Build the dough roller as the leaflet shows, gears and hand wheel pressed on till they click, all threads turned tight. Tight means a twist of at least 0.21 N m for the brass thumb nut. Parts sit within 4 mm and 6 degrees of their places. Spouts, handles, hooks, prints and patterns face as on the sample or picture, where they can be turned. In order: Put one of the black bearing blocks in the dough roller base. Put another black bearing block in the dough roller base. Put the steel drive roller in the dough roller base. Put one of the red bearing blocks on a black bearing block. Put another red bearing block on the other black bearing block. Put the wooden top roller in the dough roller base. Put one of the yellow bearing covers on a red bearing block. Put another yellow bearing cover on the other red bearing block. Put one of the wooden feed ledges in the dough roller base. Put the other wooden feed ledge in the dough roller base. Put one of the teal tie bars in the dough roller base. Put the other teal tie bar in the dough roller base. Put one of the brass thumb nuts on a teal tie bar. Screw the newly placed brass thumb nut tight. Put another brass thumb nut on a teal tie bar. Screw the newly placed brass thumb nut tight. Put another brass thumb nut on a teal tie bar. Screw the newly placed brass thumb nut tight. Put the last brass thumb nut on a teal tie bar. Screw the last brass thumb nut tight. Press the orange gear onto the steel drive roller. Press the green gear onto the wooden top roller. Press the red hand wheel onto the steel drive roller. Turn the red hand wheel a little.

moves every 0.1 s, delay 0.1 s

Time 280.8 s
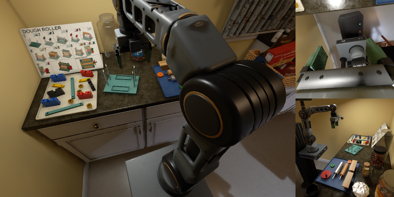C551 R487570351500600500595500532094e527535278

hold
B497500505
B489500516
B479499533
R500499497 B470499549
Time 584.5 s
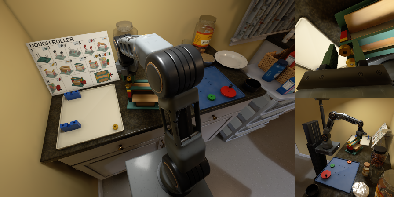C551 R475616377500600501600500491037e513544305

R500500500500447500500
R500500500500447500500
R500500500500447500500
R500500500500447500500
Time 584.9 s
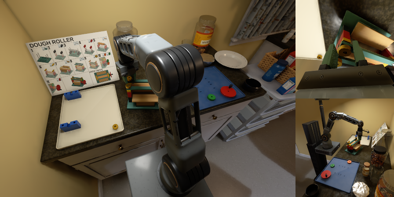C551 R475616377500600500576500565037e513544305

R500500500500447500500
R500500500500447500500
R500500500500447500500
R500500500500447500500
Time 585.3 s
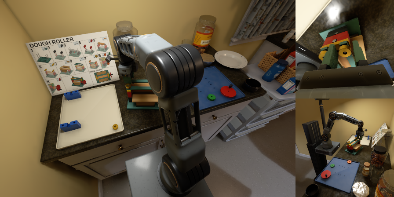C551 R475616377500600500508500600037e513544305

R501500500500447500500
R500500500500447500500
R500500500500447500500
R500499500500447500500
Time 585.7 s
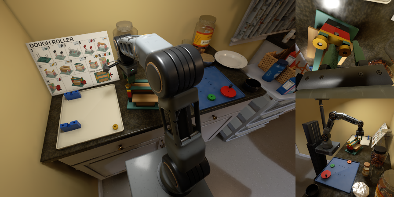C551 R475616377500600500435500576037e513544305

R500500500500447500500
R500500500500448500463
R500500500500453500500
R500500500500460500500
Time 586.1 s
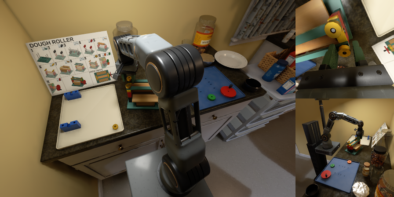C551 R475616377500600500400500509037e513544305

R500500500500476500500
hold
hold
hold
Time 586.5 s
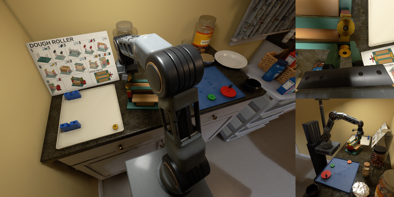C551 R475616377500600500402500479027e513544305

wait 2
R500500500500516500500
R500500500500534500500
R500500500500545500500
R500500500500550500500
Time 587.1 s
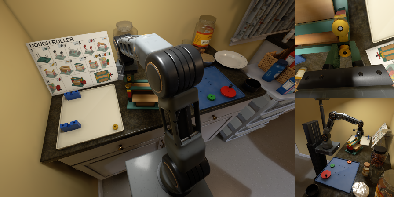C551 R475616377500600500400500504027e513544305

R500500500501552500500
R500500500501553500500
R500500500500553500500
R500500500500553501500
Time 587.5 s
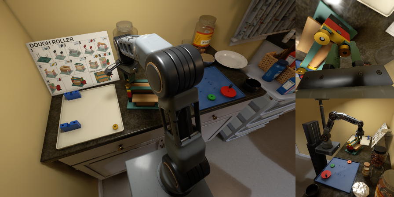C551 R475616377500600501430500572027e513544305

R500500500500553500500
R500500500500553500500
R500500500500553500500
R500500500500553500500
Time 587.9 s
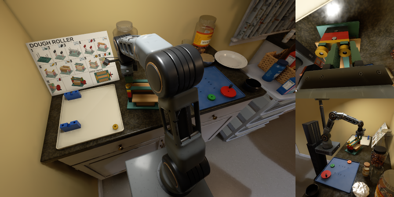C551 R475616377500600500501500600027e513544305

R500500500501553500500
R500500500501553500500
R500500500500553500500
R500500500500553500500
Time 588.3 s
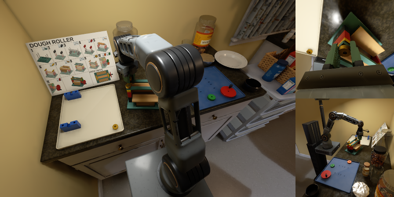C551 R475616377500600500572500570027e513544305

R500500500500553500500
R500500500500553500500
R500500500500553500500
R500500500500554500500
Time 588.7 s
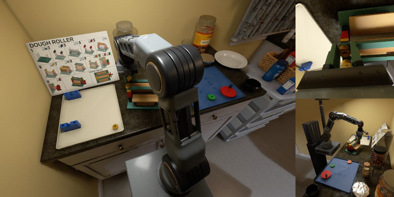C551 R475616377500600500600500498027e513544305

R500500500500554500500
R500500500500553500500
R500500500500553500500
R500500500500553500500
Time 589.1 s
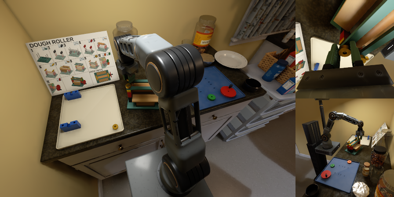C551 R475616377500600500561500421027e513544305

R500500500500553500500
R500500500500553500500
R500500500500553500500
R500500500500552500510
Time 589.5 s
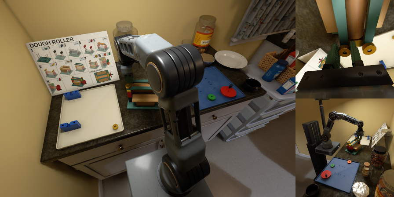C551 R475616377500600500497500400027e513544305

R500500500500547500500
R500500500500540500500
R500500500500524500500
hold
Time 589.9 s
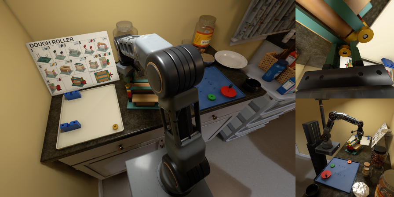C551 R475616377500600501434500425031e513544305

R500500500500501500500
hold
hold
hold
R500500500500484500500
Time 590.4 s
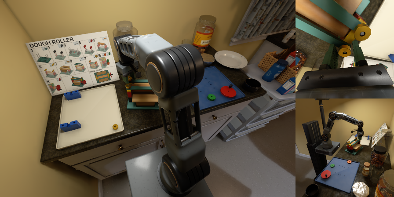C551 R475616377500600501428500430037e513544305

R500500500500466500500
R500500500500455500500
R500500500500450500500
R500500500500448500500
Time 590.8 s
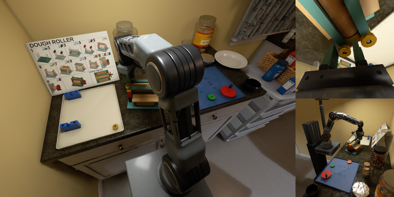C551 R475616377500600501471500404037e513544305

R500500500500447500500
R500500500500447500500
R500500500500447500500
R500500500500447500500
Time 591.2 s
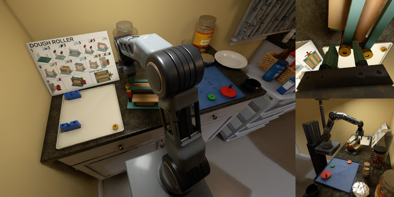C551 R475616377500600501548501412037e513544305

R500500500500447500500
R500500500500447499500
R500500500500447499500
R500500500500447500500
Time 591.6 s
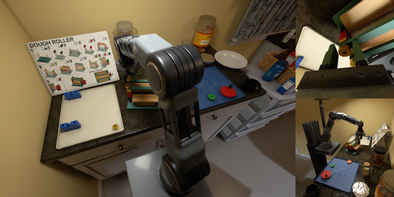C551 R475616377500600501596500472037e513544305

R500500500500447500500
R500500500500447500500
R500500500500447500500
R501500500500447500500
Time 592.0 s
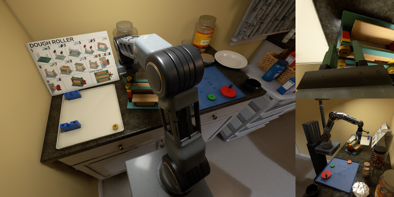C551 R475616377500600501588500548037e513544305

R501500500500447500500
R500500500500447500500
R499500500500447500500
R500500500500447499500
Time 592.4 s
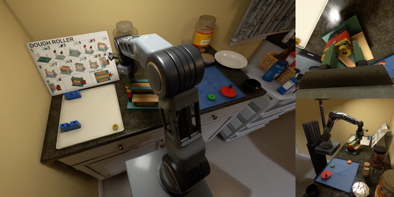C551 R475616377500600501527499596037e513544305

R500500500500447499500
R500500500500447500500
R500500500500447500500
R500500500500448500500
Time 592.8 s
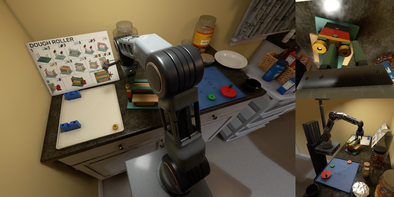C551 R475616377500600501451499587037e513544305

R500500500500447500500
R500500500500447500500
R500500500500448500463
R500499500500453500500
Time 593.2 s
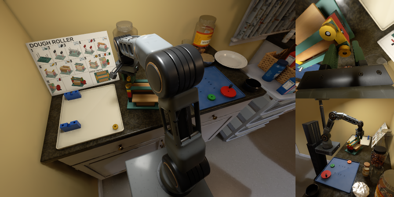C551 R475616377500600501404500527037e513544305

R500500500500460500500
R500500500500476500500
hold
R500500500500499500500
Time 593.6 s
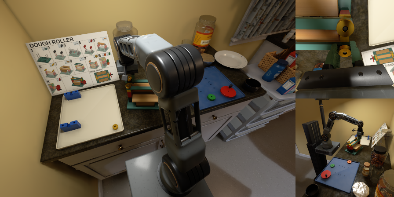C551 R475616377500600501402500480027e513544305

hold
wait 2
R500500500500517500500
R500500500500535500500
R500500500500547500500
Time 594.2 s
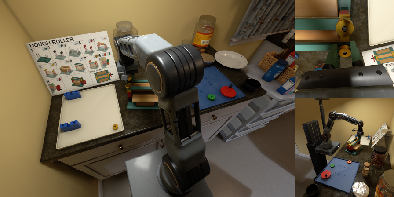C551 R475616377500600501401500489027e513544305

R500500500500552500500
R500500500500554500500
R500500500500555500500
R500500500500556500500
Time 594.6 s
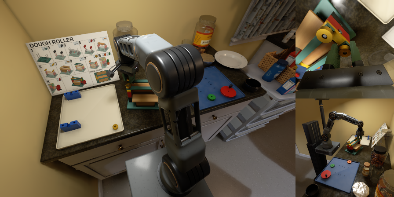C551 R475616377500600501419500559027e513544305

R500500500500556500500
R500500500500555500500
R500500500500555500500
R500500500500555500500
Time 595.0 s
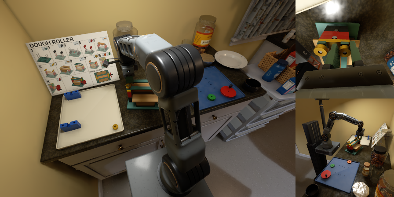C551 R475616377500600500489500599027e513544305

R500500500500555500500
R500500500500555500500
R500500500500556500500
R500500500500556500500
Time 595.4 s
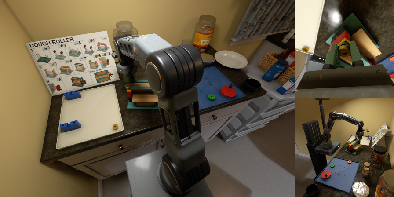C551 R475616377500600500565500576027e513544305

R500500500501555500500
R500500500501555500500
R500500499500555500500
R500500499500555500500
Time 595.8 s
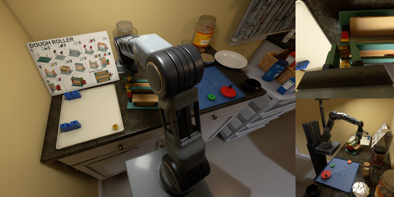C551 R475616377500600501600500494027e513544305

R500500499500555500500
R500500499500550500500
R500500500500543500500
R500500500500536500500
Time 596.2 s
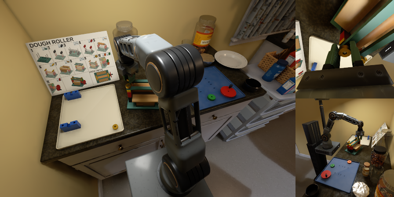C551 R475616377500600501573500432027e513544305

R500500500500530500500
R500500500500527500500
R500500500500527500500
R500500500500527500500
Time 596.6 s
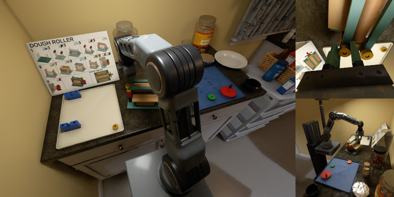C551 R475616377500600500534500406027e513544305

R500500500500526500500
R500500500500520500500
R500500500500513500500
R500500500500509500500
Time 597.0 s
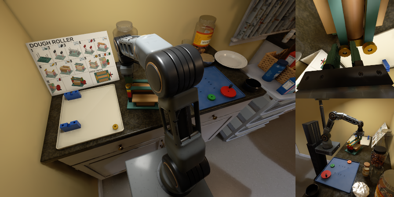C551 R475616377500600500498500400026e513544305

R500500500500509500500
R500500500500510500500
R500500500500510500500
R500500500500510500500
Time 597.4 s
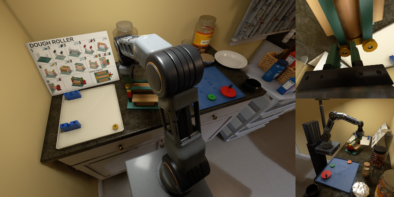C551 R475616377500600500486500401025e513544305

R500500500500497500500
hold
hold
hold
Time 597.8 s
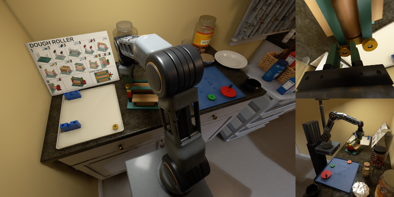C551 R475616377500600500484500401025e513544305

hold
R500500500500505500500
R500500500500510500500
hold
R500500500500504500500
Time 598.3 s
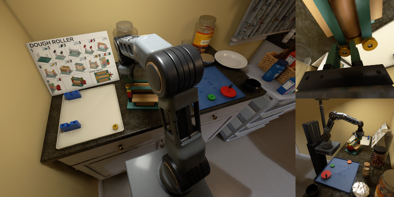C551 R475616377500600500478500402025e513544305

hold
hold
R500500500500502500512
hold
hold
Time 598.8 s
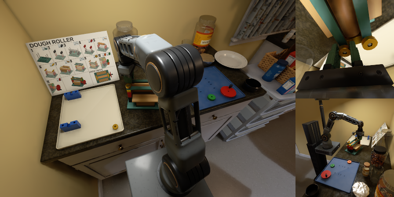C551 R475616377500600500476500403025e513544305

R500500500500501500500
hold
hold
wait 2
R500492500
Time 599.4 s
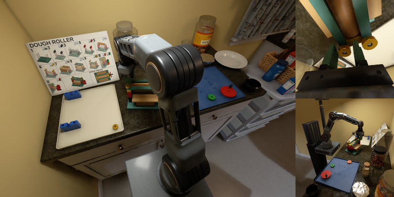C551 R475616377500600500475500403037e513544305

R500485499500499500500
R499483495500493500500
R497487490500488500500
R496492486500484500500
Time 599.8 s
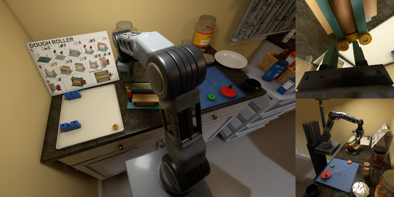C551 R475611375500600500482500402037e514543304

R496496485500482500500
R495496485500481500500
R495497485500481500500
R495497485500481500500
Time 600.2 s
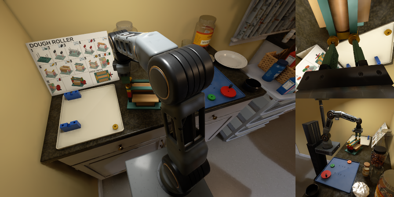C551 R473609369500600501509501400037e515541299

R495498485500481500500
R495498484499481500500
R495498484499481500500
R495499485500481500500
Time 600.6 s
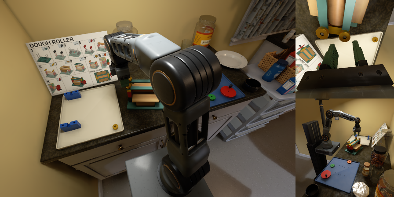C551 R470608362500600500536500407037e516539294

R496500485500481500500
R496500484500481500500
R495500484500482500500
R495500485500482500500
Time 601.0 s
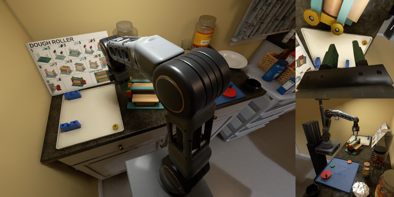C551 R469608356500600501561501421037e517538290

R495500485500481500500
R495500485499481500500
R495499485499481500500
R496500485500481500500
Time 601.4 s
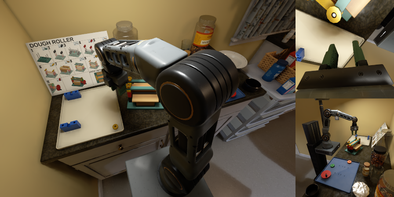C551 R466608349500600500581500441037e519537287

R495500484500481500500
R495500484500481500500
R495502485500482500500
R496505485500482500500
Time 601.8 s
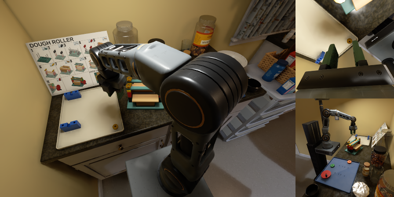C551 R464608342500600501594500467037e520536283

R496509484499481500500
R495514485499481500500
R495519485500481500500
R495524485500481500500
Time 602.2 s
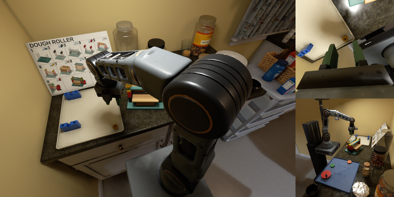C551 R462613336500600500600500494037e521536281

R495527484500481500500
R495529484500482500500
R496529485500482500500
R496526487500483500500
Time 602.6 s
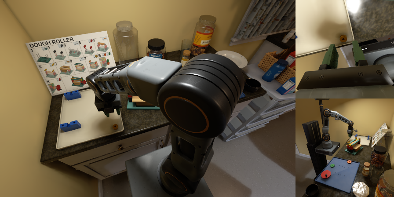C551 R460625329500600501597500522037e519536282

R497523489500486500500
R498520492499491501500
R499516496499496501500
R500509499500499500500
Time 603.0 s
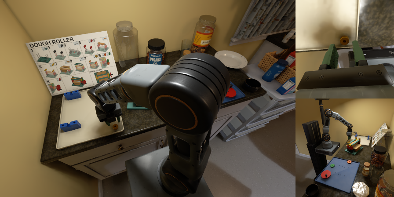C551 R459634325500600500592500540037e516537284

hold
hold
hold
R499505501
R499512501
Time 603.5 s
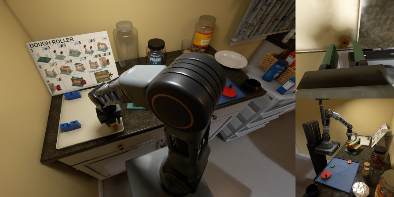C551 R459636325500600500592500540037e515537284

R499519501
R500522500
R500519500
R500514500
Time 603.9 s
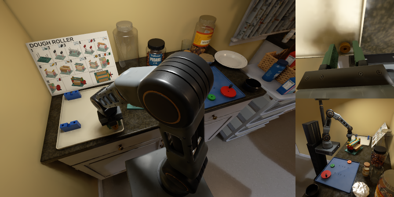C551 R458643325500600500592500540037e510539287

R500507500
R500502500
hold
R500500500500500500463
hold
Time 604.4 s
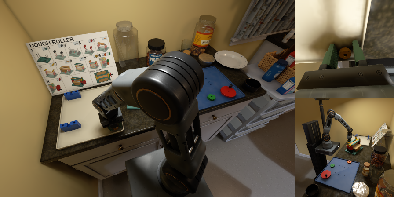C551 R458647325500600500592500540037e508540289

hold
hold
hold
hold
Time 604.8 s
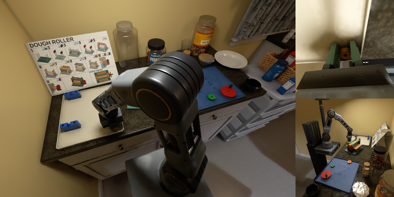C551 R458647325500600500592500540026e508540289

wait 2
R501492500
R503483502500499500500
R508473507500495500500
R514466513500492500500
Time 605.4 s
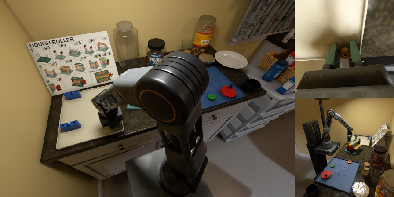C551 R459644325500600500591500540026e511539287

R520460519500488500500
R525458523500486500500
R528460526500484499500
R530464528500482499500
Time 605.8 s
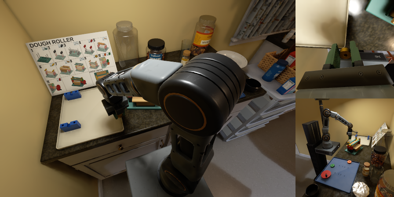C551 R467627333499600500584501555026e521536282

R532473530500481499500
R533481531500481500500
R533487531500480500500
R534491531500480499500
